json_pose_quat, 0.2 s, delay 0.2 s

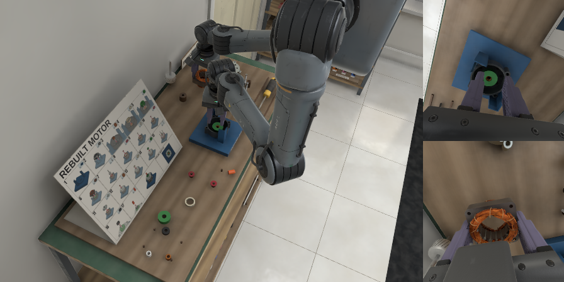R 426 -185 72, 0 -1 -100, -100 8 0, 71. L 279 24 119, 0 0 -100, 97 26 0, 32. Base. Camera -37 849 1087, 23 -59 -78, -90 -44 6
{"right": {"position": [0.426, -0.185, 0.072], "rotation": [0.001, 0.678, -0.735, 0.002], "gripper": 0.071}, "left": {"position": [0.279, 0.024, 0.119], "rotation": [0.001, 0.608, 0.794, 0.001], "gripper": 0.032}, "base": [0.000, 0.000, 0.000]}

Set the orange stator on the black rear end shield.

{"right": {"position": [0.374, -0.117, 0.120], "rotation": [0.000, 0.690, -0.724, 0.000], "gripper": 0.060}, "left": {"position": [0.278, 0.116, 0.107], "rotation": [-0.001, 0.622, 0.783, 0.001]}}
